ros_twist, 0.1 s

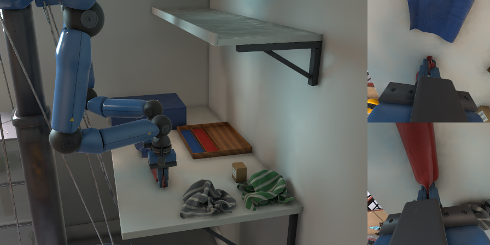R 303 -172 14, 0 1 -100, 100 -8 0, 9. L 317 3 15, 0 -1 -100, 100 -8 0, 9. Base. Camera 14 -1373 709, 28 89 -35, 95 -30 -1

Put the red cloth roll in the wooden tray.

right_twist: {linear: {x: 0.005, y: -0.002, z: 0.016}, angular: {x: 0.00, y: 0.00, z: 0.00}}
right_gripper: {position: 0.004}
left_twist: {linear: {x: 0.003, y: 0.001, z: 0.014}, angular: {x: 0.01, y: -0.03, z: 0.00}}
left_gripper: {position: 0.005}
cmd_vel: {linear: {x: 0.000, y: 0.000}, angular: {z: 0.00}}
